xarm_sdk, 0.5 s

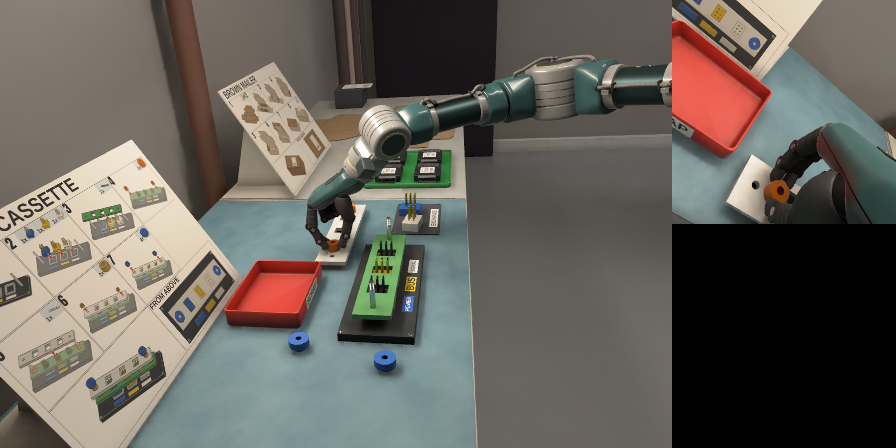R 702 -279 888, 0 0 -100, 100 -7 0, 15, tips 16 31 124, 24 61 125, 7 61 126, -10 43 56, -22 42 51. Base. Camera 542 588 1325, 16 -90 -42, -99 -13 -9
arm.set_servo_cartesian([702.4, -279.3, 888.2, -179.8, 0.1, 86.1])
arm.set_gripper_position(135)
arm.move_thumb(15.6, 30.7, 124.4)
arm.move_index(23.6, 60.7, 125.2)
arm.move_middle(6.7, 61.3, 125.6)
arm.move_ring(-10.5, 42.7, 55.8)
arm.move_little(-22.2, 42.2, 51.0)
base.move(0.0, 0.0, 0.0)

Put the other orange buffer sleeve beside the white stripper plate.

arm.set_servo_cartesian([702.6, -279.0, 885.6, -179.9, 0.1, 86.1])
arm.set_gripper_position(122)
arm.move_thumb(15.6, 30.6, 124.4)
arm.move_index(23.7, 60.7, 125.2)
arm.move_middle(6.5, 61.2, 125.5)
arm.move_ring(-10.7, 42.9, 55.5)
arm.move_little(-21.8, 42.2, 51.1)
